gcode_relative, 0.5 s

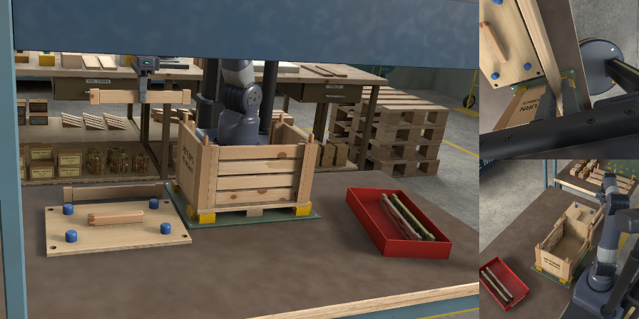R 248 -379 286, 0 1 -100, -100 -1 0, 11. Base. Camera 1649 -642 635, -87 36 -34, 35 93 10

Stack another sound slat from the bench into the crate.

G91 G1 X3.2 Y119.3 Z7.8 A1.4 B-0.2 C0.0 S0.2
